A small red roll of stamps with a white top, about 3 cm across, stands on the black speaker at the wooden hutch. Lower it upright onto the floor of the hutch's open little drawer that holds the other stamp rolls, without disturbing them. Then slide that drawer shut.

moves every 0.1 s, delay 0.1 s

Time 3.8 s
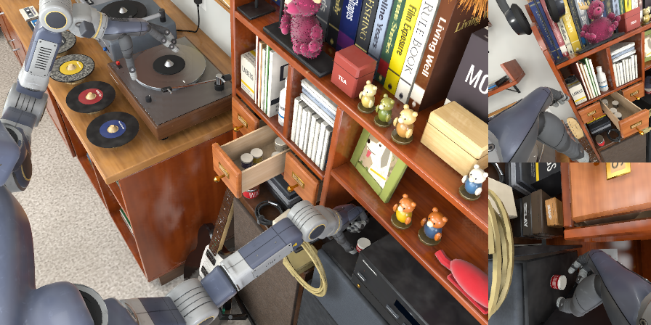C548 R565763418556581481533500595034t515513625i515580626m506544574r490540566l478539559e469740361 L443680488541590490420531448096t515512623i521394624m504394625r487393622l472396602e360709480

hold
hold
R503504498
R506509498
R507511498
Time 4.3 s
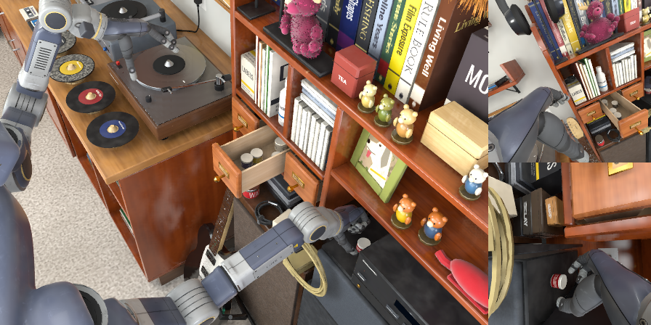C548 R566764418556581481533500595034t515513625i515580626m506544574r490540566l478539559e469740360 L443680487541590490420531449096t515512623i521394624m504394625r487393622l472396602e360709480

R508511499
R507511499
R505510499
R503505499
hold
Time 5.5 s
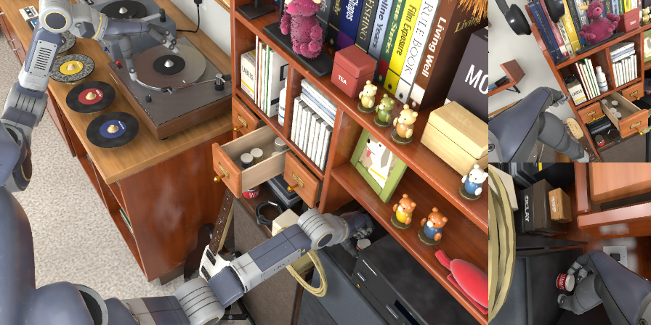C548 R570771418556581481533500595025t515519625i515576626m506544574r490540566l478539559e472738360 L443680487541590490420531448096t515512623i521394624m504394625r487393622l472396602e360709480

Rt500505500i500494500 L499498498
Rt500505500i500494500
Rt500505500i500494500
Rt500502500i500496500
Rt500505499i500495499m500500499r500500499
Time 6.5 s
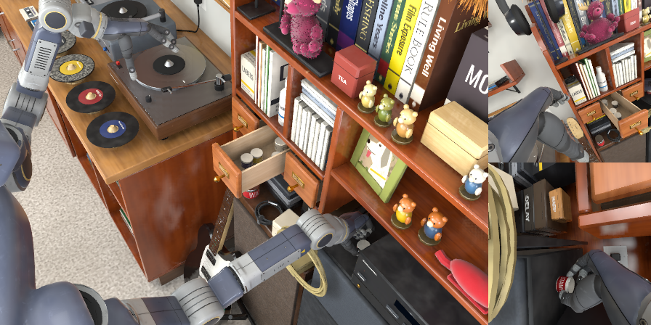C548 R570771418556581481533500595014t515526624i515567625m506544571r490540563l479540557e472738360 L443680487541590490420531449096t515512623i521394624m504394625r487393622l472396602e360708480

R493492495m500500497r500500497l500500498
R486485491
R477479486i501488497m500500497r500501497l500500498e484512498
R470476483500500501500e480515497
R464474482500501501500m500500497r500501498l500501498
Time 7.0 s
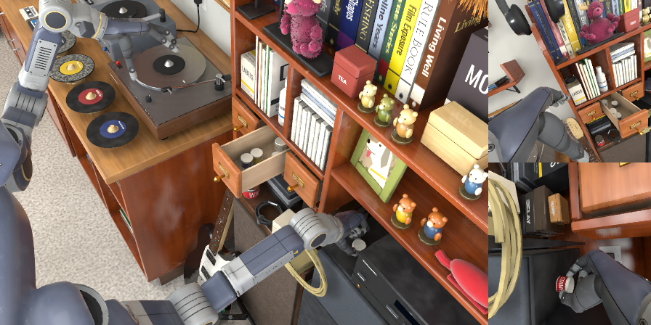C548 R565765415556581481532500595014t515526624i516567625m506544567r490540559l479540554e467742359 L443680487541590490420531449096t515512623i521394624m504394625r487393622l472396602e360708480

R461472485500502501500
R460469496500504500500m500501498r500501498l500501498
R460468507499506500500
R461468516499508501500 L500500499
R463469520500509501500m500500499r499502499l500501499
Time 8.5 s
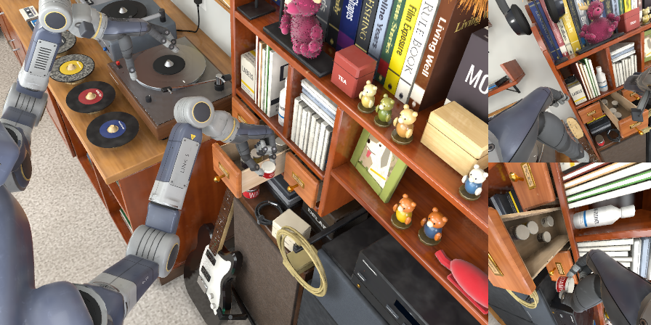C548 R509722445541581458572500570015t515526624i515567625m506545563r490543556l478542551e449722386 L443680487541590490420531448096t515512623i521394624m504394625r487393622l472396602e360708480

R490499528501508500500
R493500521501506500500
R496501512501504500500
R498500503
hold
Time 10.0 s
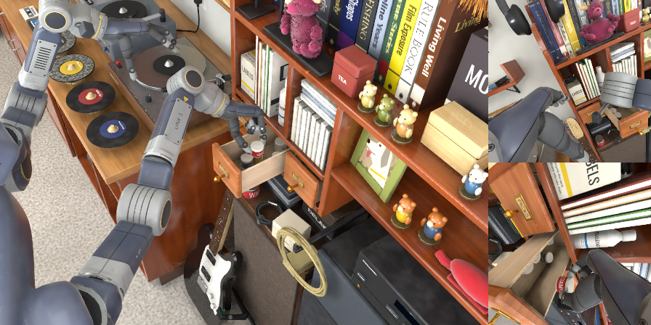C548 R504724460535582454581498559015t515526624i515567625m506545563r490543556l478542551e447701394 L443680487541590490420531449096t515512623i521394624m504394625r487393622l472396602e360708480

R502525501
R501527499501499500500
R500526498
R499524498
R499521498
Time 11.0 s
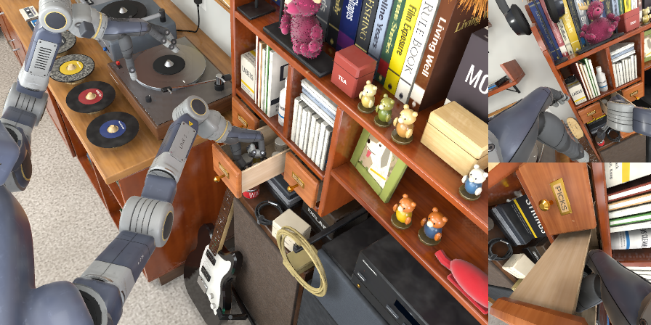C548 R505746462536582456580497559015t515526624i515567625m506545563r490543556l478542551e448709392 L443680487541590490420531449096t515512623i521394624m504394625r487393622l472396602e360708480

R500502497
hold
hold
Rt501509498i501491498
R500501496t500503499i500497499
Rt500499500i500501500
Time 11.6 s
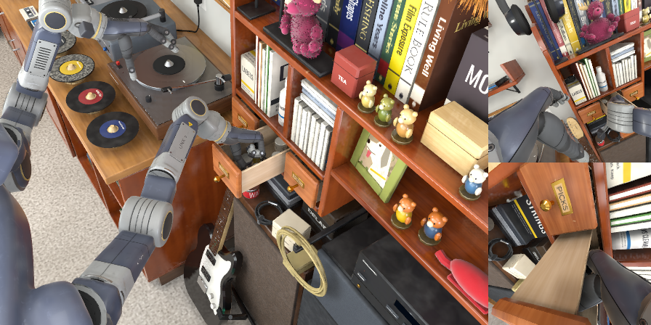C548 R504746462536582456580497559015t513526624i515567625m506545563r490543556l478542551e448708392 L443680487541590490420531449096t515512623i521394624m504394625r487393622l472396602e360708480

Rt500498500i500502500
Rt500497500i500503500
R499498497t500496500i500504500
R499492497t501493500i500506500m500499505r500498504l501498504
R499486497m500498507r500499504l500499503
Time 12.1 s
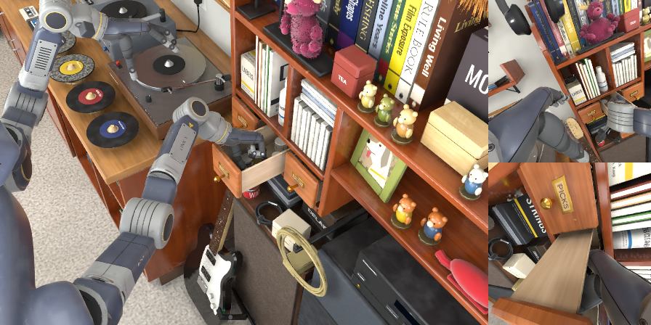C548 R505746462536582455580497559021t513522624i515572625m506545563r490543556l478542551e448710391 L444680487541590490420531449096t515512623i521394624m504394625r487393622l472396602e360708480

R498478497t501496500m500498508r500498507l501498506
R498472497t501499500m500500506r500500504l500499503
R498466498m500501504r500500504l500500502
R499462498t501500500m500501503r500500502l500500502
R499464498r500500502
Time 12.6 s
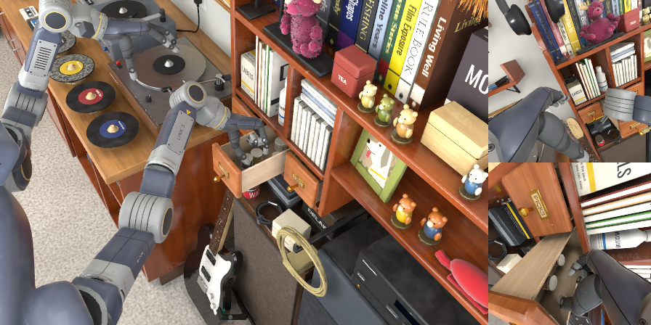C548 R504732462536582456580497560027t514518624i515576625m506543573r490541563l478540556e448706392 L443680487541590490420531449096t515512623i521394624m504394625r487393622l472396602e360708480

R500470498
R500482498r500500501l501500502
R500494497r500499501
hold
Rr500499501
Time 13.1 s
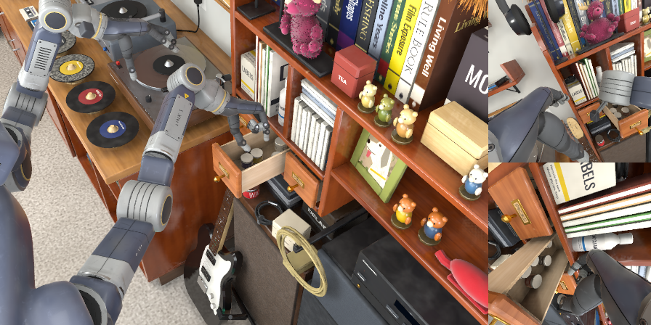C548 R504722462536582456580497559027t515518624i515576625m506543574r490541565l479539559e448698394 L443680487541590490420531449096t515512623i521394624m504394625r487393622l472396602e360708480

R499499497t500504500i500496500
R493499494502497498500t500505500i500495500e491521499
R487498490504494496500i500495500e487541494
R481499486506491495500t500504500i500495500
R477498484507489494500t500504500i500495500
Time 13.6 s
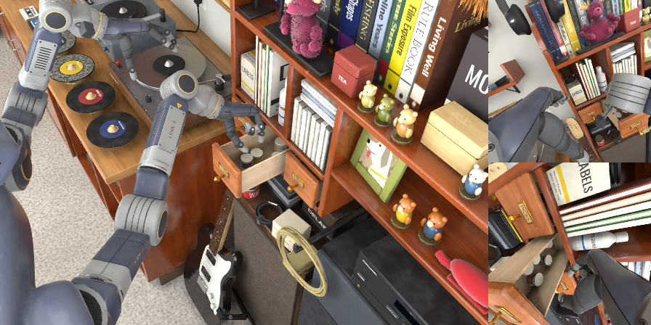C548 R501721460541583462576491564020t515522624i515571625m506543574r490540566l479539560e445708392 L443680487541590490420531449096t515512623i521394624m504394625r487393622l472396602e360708480

R473498482508487494500t500504500i500495500
R471497481508486493500t500504500i500495500
R471497481508486493500t500504500i500495500
R472497482509486493500t500504500i500495500
R474501483509486493500t500504500i501495500
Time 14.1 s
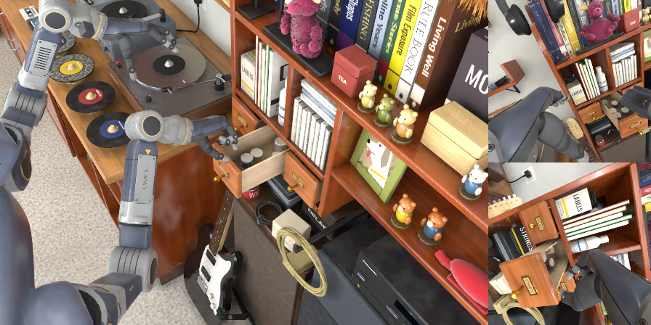C548 R487720451558580488555472578011t515528624i515564626m506543574r490540566l479539560e438734380 L443680487541590490420531449096t515512623i521394624m504394625r487393622l472396602e360708480

R474507483508486493500t500504500i501495500
R479518485507489494500t500504500i501495500
R487529490505492496500t500504500i500496500
R499531498503496498500t500505500
R510524506t500505500
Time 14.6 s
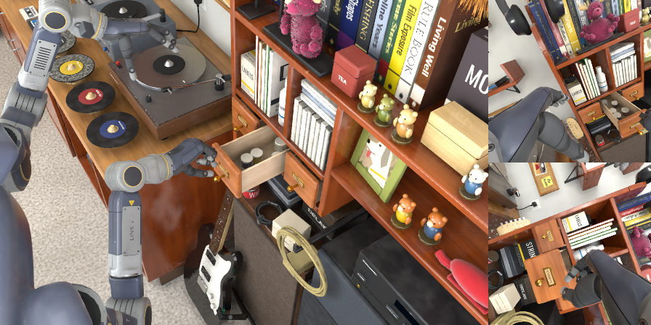C548 R477729446567574511534456583001t515534624i516557626m506544574r490540566l479539560e435752360 L443680487541590490420531449096t515512623i521394624m504394625r487393622l472396602e360708480

R516513510500500500500t500504499i501495499r500500499
R518505511t500502500i500499500r501500500
R519500512r500500501
R523498512r500500501
R527498514i499505501
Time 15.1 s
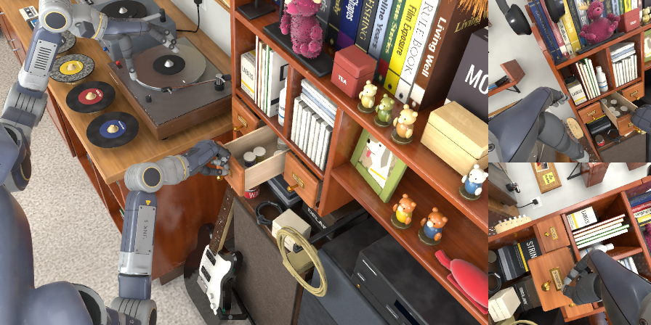C548 R486735452567574511534456583000t515538624i517552625m506544574r490540566l479539560e438752359 L443680487541590490420531448096t515512623i521394624m504394625r487393622l472396602e360708480

R528498515i499506501
R527498515
R526498515i499507502
R526499515i499507502
R527499514i499507502
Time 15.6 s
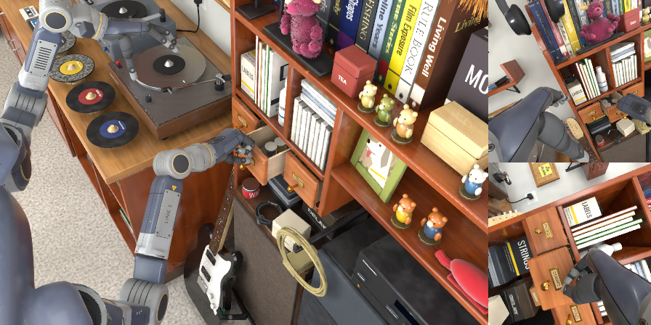C548 R501734461567574511534456583000t515538624i516554625m506544574r490540567l479539560e443747366 L444680487541590490420531449096t515512623i521394624m504394625r487393622l472396602e360708480

R524500512i499507502
R519500508
R511499505
R506499502i499504501
R503499501
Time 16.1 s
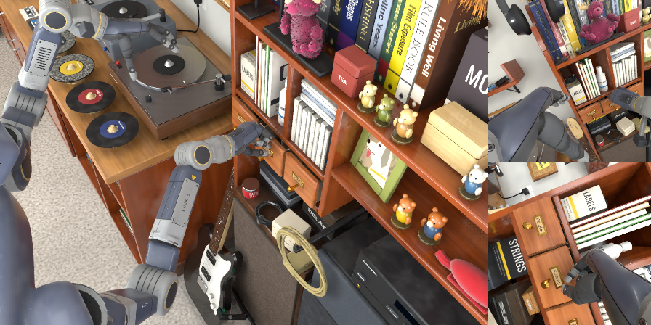C548 R511734467567574511534456583000t515538624i516557626m506544574r490540567l479539560e448741371 L443680487541590490420531448096t515512623i521394624m504394625r487393622l472396602e360708480

Ri499503501
R501499500
R502499500
R502500500i499503500
hold
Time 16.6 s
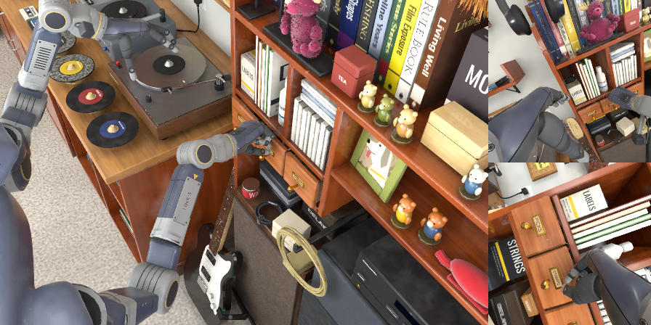C548 R511734468567574512534456583000t515538624i516556626m506544574r490540567l479539560e449740372 L443680487541590490420531449096t515512623i521394624m504394625r487393622l472396602e360708480

hold
hold
R494497491t500497500i499507501
R486493483t500488500i498517500
R479490476t500480500i499520499e488513490
R475488471t500479500i500519500e486514488
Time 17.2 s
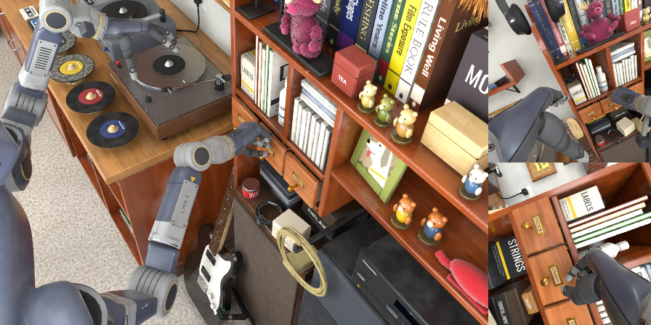C548 R509733465567573512534456583003t515535625i515563626m506544574r490540567l479539560e448743370 L444680487541590490420531448096t515512623i521394624m504394625r487393622l472396602e360708480

R473488469i500511500
R474489471i500504500
R481492477
R487495485
R494498492
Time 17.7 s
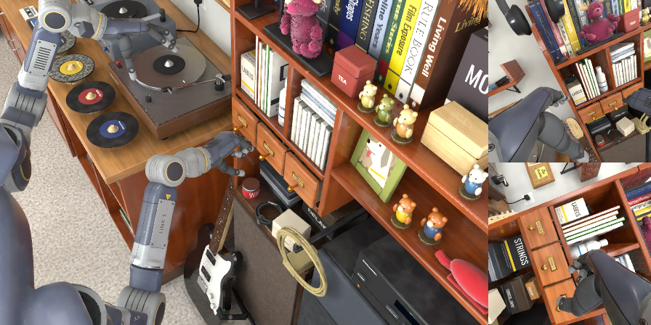C548 R496727451567573512534455583033t515514625i515581625m506544574r490540567l479539560e442749363 L443680487541590490420531449096t515512623i521394624m504394625r487393622l472396602e360708480

R498499496
hold
hold
hold
hold
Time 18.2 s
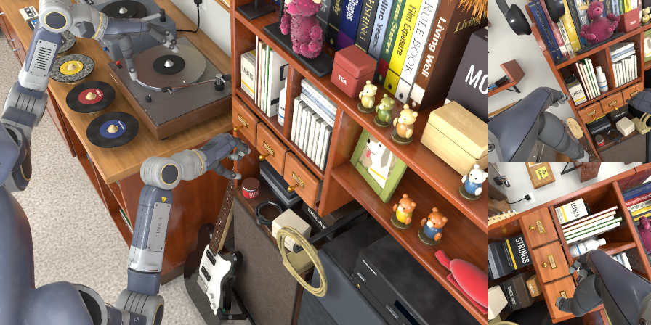C548 R495727449567574512534456583033t515514625i515581625m506544574r490540567l479539560e441750362 L443680487541590490420531448096t515512623i521394624m504394625r487393622l472396602e360708480

hold
hold
hold
hold
hold
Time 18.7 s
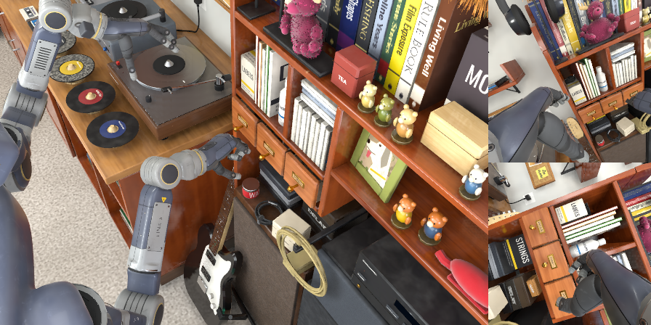C548 R495727449567574511534456583033t515514625i515581625m506544574r490540567l479539560e441750362 L443680487541590490420531449096t515512623i521394624m504394625r487393622l472396602e360708480

done
